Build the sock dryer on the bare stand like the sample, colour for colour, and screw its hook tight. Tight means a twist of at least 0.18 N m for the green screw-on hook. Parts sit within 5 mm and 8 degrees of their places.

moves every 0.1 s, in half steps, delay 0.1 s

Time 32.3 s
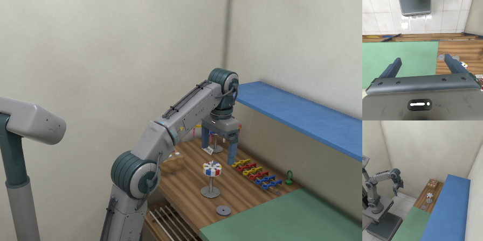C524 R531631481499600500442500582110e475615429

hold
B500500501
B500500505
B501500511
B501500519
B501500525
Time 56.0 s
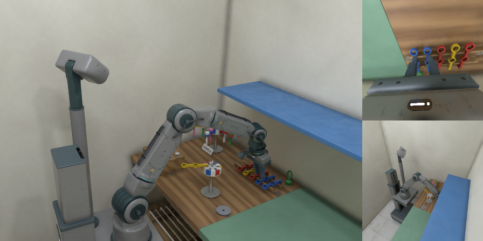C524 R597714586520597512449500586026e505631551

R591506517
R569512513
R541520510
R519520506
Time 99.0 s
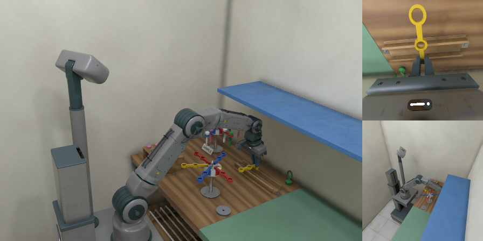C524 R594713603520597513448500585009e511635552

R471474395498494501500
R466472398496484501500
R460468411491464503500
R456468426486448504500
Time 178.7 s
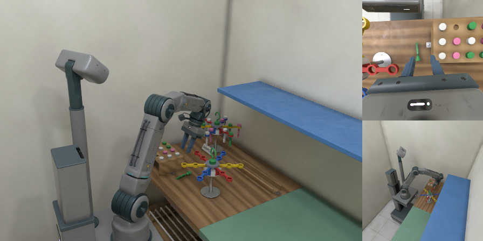C524 R511702617466591477443500583038e482623557

R558578507485500523500
R538584493488500519500
R517580486490500514500
R499558483493500508500
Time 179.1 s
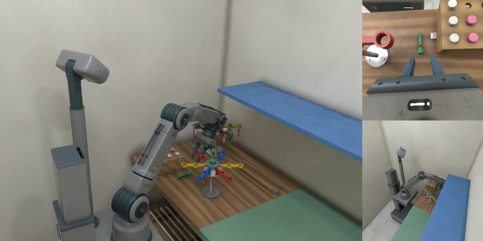C524 R521717618453583469444499583038e497637570

R493536488
R493514494
R497506497
hold
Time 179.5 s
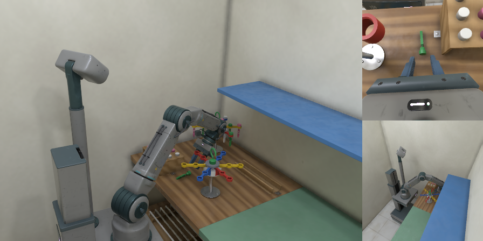C524 R520723616451581467444500583038e499640572

hold
R495506496
R490516493
R481528488499500502500
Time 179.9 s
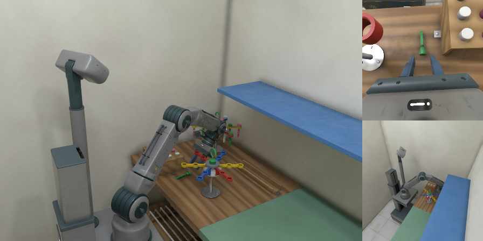C524 R519725615451581467444500583038e499639572

R477534485
R481532486
R486520490
R493510496
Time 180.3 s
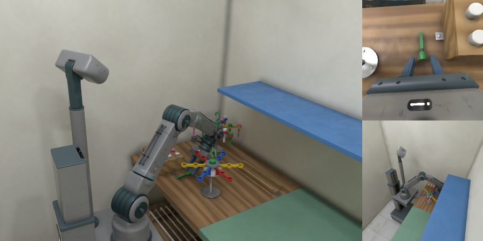C524 R515731613450580467444500583038e498639572

hold
hold
R502500499500500500462
hold
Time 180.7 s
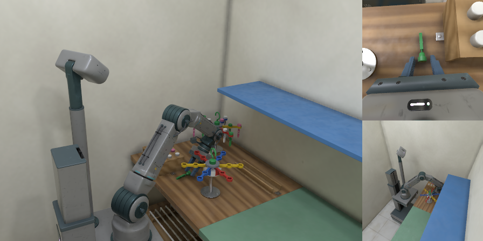C524 R515731612451580467444500583038e498639572

hold
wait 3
R503488503
R508472507501500498500
R514446517506500493500
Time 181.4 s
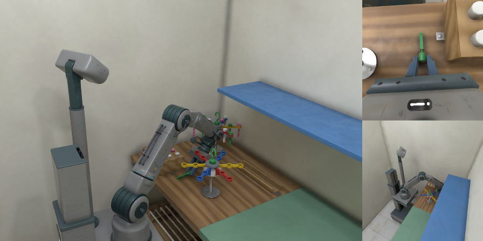C524 R515731613450580467444500583021e498639572

R516424524512498487500
R516406530521498479500
R515398532528496471500
R516392530533496466500
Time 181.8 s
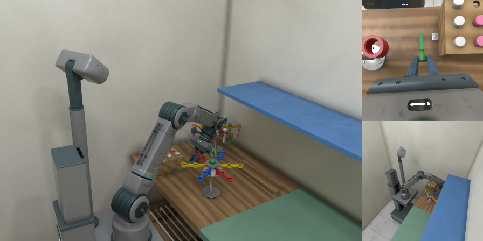C524 R518717617458587473443498582021e494633567

R520390525534496462500
R529390515535496460500
R536392505537496459500
R546398487539494455500
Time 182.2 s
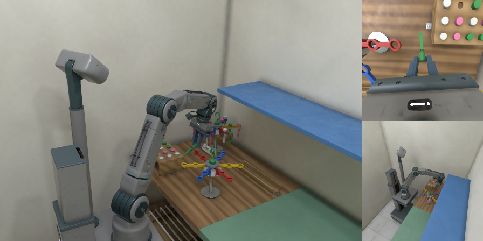C524 R523695622483598494439494579021e483622555

R554406468539494453500
R560424445536494457500
R566444428533496460500
R568470414527498464500
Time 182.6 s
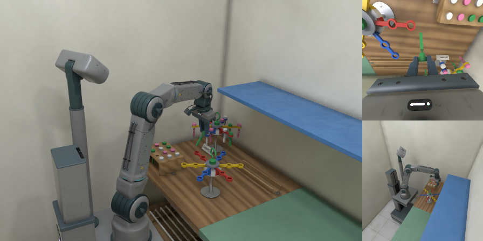C524 R533676617513597520434493575021e470613536

R565486409524498470500
R562500406520498475500
R561504403517498478500
R555506400515498479500
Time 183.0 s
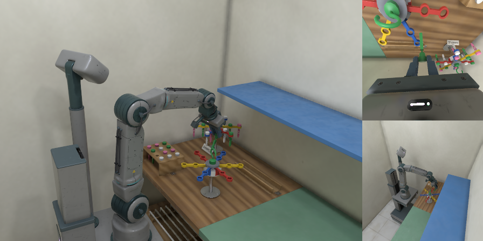C524 R546672599533587538431495573021e459611520

R552506399515498479500
R544504396515498479500
R536502394515498479500
R522498392512498483500e471508443
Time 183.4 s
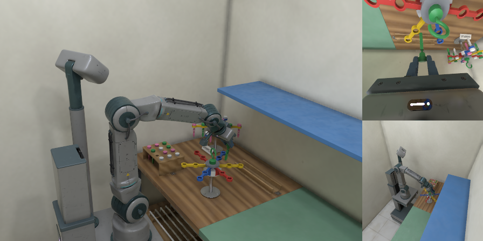C524 R557674578545576547430497571021e453611512

R507496394508500486500
R488496409505500491500
R475500430504500495500
R477510460
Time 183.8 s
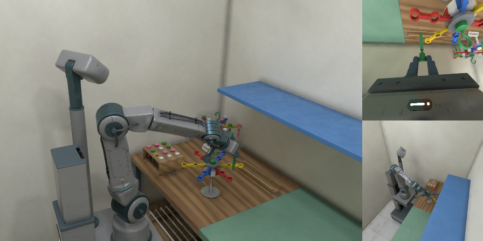C524 R558673557552567553429499571021e446613500

R487520479
R497516495
hold
R500500500
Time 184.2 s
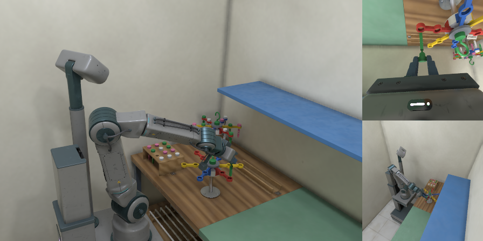C524 R555676551552567553429499571021e442615496

hold
R500502500
R498506499
R496516501498500499500
R498526501
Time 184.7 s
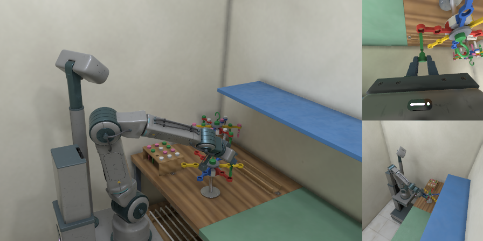C524 R555676551552567553429499571021e443615496

R500538500
R500550500
R500558500
R500554500
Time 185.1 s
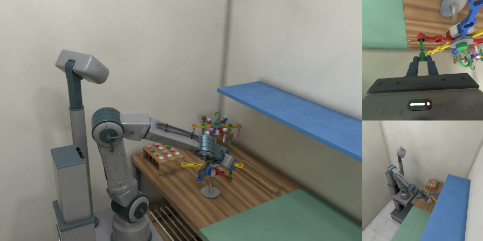C524 R555685551552567553429500571021e445614495

R502546499
R501534498
R500522500
R500510500
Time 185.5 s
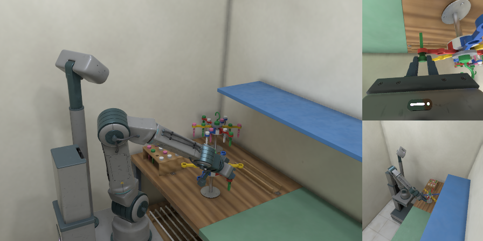C524 R555694551552567553429500571021e450614494

R500504500
hold
hold
R500500500500500500514
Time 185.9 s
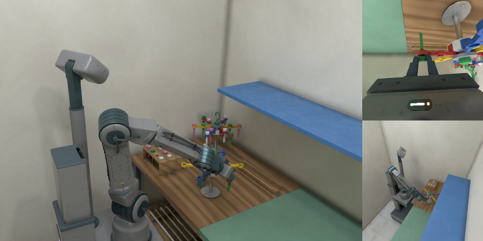C524 R555694551553567552429500571021e450614493

hold
hold
hold
R500496500
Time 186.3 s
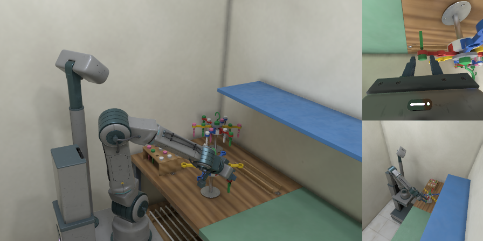C524 R555694551553567552429500571035e451614493

R500486500
R499470502
R494442507499500502500
R487422515496500505500
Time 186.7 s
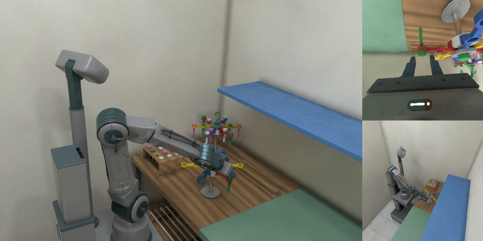C524 R554690552552567552429500571035e449614494

R473412534493502508500
R460418555492504514500
R448438574489506515500
R440460586488506517500
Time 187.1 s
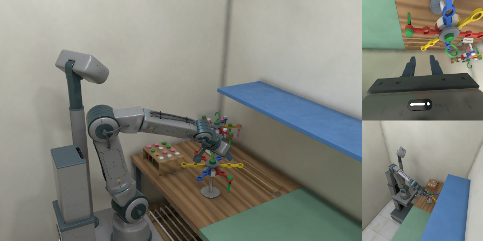C524 R549674560548573548431498572035e440614500

R436484594488506517500
R434500595488506517500
R434514595489506515500
R434522595489506515500
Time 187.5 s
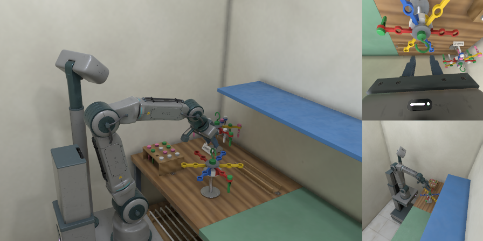C524 R536671578541582539434497575035e438613507

R434530593489506515500
R437536592489504515500
R437540592490504514500
R437542590490506514500
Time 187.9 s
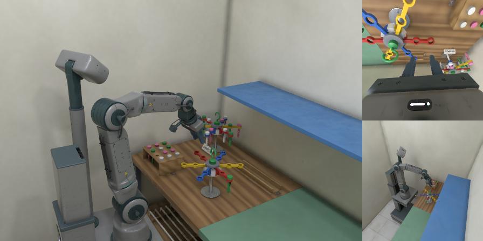C524 R523677597534589530438497578035e443612514

R438546588490506512500
R439550586490506512500
R440552586492504512500
R440550586492504512500
